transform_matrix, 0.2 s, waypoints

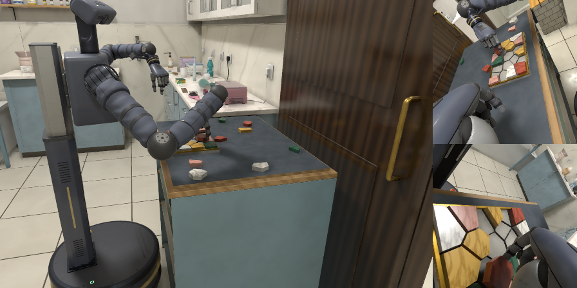R 430 -249 906, 18 11 -98, -47 88 1, 28, tips 15 16 124, 15 74 125, 6 45 63, -10 43 56, -22 41 51. L 360 165 1024, 0 0 -100, -22 97 0, 40, tips 15 -9 125, 15 -85 126, 7 -44 74, -10 -41 66, -21 -39 60. Base. Camera -26 -1372 1334, 40 84 -36, 91 -42 1
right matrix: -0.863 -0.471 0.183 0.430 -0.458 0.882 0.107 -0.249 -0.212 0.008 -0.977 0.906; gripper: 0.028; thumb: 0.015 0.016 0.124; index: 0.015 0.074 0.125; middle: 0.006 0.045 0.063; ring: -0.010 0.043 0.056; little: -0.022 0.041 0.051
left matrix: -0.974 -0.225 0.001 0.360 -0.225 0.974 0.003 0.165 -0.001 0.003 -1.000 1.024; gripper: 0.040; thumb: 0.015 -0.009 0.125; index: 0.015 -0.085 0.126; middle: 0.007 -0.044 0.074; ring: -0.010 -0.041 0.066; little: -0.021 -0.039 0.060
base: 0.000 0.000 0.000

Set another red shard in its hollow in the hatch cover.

right matrix: -0.849 -0.498 0.176 0.426 -0.484 0.867 0.121 -0.247 -0.213 0.018 -0.977 0.901; gripper: 0.013; thumb: 0.016 0.030 0.122; index: 0.016 0.062 0.123; little: -0.021 0.041 0.052
left ring: -0.010 -0.041 0.065
